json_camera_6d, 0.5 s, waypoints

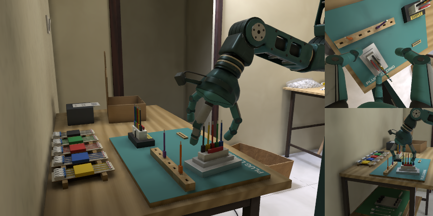R 101 53 627, -22 83 51, 51 -35 79, 96, tips 0 -53 153, 45 26 153, -55 32 154. Base. Camera 302, -1 -98 -21
{"arm": {"position": [0.101, 0.053, 0.627], "rotation": [-0.831, -0.437, 0.344, 0.510, -0.351, 0.785], "gripper": 0.096, "thumb": [0.000, -0.053, 0.153], "index": [0.045, 0.026, 0.153], "middle": [-0.055, 0.032, 0.154]}, "base": [0.000, 0.000, 0.000]}

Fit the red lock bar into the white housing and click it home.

{"arm": {"position": [0.124, -0.021, 0.618], "rotation": [-0.846, -0.314, 0.431, 0.476, -0.080, 0.876], "gripper": 0.090, "thumb": [0.000, -0.053, 0.153], "index": [0.046, 0.027, 0.153], "middle": [-0.047, 0.027, 0.153]}, "base": [0.000, 0.000, 0.000]}
